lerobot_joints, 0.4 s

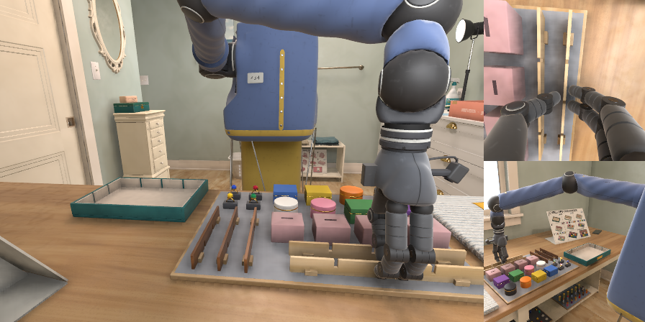R joints 101 -9 -116 61 -70 22 161, 864 228 803, 0 0 -100, 100 2 0, 13, tips 0 -18 177, 15 17 178, -15 17 178. Torso joints 586. Base. Camera 1246 64 1059, -95 -16 -26, -15 99 -2
{"j1.pos": 100.6, "j2.pos": -8.8, "j3.pos": -115.9, "j4.pos": 61.3, "j5.pos": -70.0, "j6.pos": 22.0, "j7.pos": 160.6, "grip.pos": 8, "thumb_x.pos": 0.0, "thumb_y.pos": -18.3, "thumb_z.pos": 176.6, "index_x.pos": 15.2, "index_y.pos": 16.8, "index_z.pos": 178.2, "middle_x.pos": -15.2, "middle_y.pos": 16.8, "middle_z.pos": 178.2, "t1.pos": 585.9, "forward.pos": 0.0, "left.pos": 0.0, "turn_left.pos": 0.0}

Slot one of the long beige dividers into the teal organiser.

{"j1.pos": 100.4, "j2.pos": -8.7, "j3.pos": -115.9, "j4.pos": 61.4, "j5.pos": -69.8, "j6.pos": 21.6, "j7.pos": 160.7, "grip.pos": 0, "thumb_x.pos": 0.0, "thumb_y.pos": -9.6, "thumb_z.pos": 176.6, "index_x.pos": 15.2, "index_y.pos": 8.2, "index_z.pos": 178.2, "middle_x.pos": -15.2, "middle_y.pos": 8.2, "middle_z.pos": 178.2, "t1.pos": 585.9, "forward.pos": 0.0, "left.pos": 0.0, "turn_left.pos": 0.0}
